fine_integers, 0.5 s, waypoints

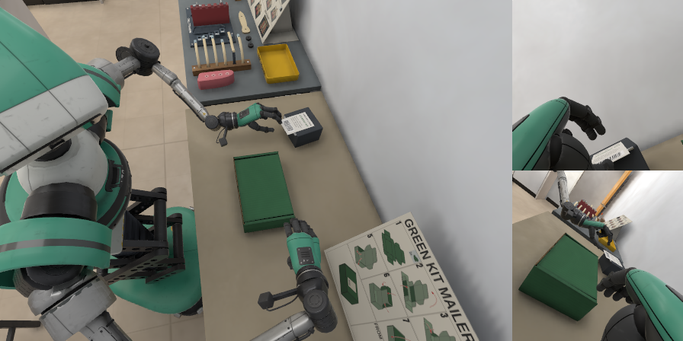R 532 -222 936, 5 34 -94, 11 93 34, 88, tips 15 -5 124, 21 98 125, 4 98 125, -13 99 121, -28 98 106. L 597 214 910, 84 -16 -51, -53 -8 -84, 33, tips 15 -23 124, 23 -70 125, 6 -71 125, -10 -40 66, -21 -39 60. Base. Camera 392 -381 1645, 12 49 -86, 98 -20 2
53213,-22190,93626,1818,30619,5430,8816,1483,-487,12407,2077,9844,12514,359,9815,12542,-1263,9903,12147,-2798,9799,10570,59662,21377,90960,-16412,16600,-10893,3316,1525,-2265,12383,2337,-7022,12498,625,-7141,12472,-976,-3990,6601,-2133,-3884,5951,0,0,0

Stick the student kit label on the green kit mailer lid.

53186,-22225,93678,1815,30616,5435,8816,1474,-485,12405,2074,9842,12516,363,9831,12542,-1260,9920,12144,-2822,9897,10522,60538,21793,88794,-16169,16215,-11323,3376,1513,-2249,12406,2338,-7123,12530,624,-7133,12587,-974,-3999,6640,-2143,-3898,5992,-3,-3,-1
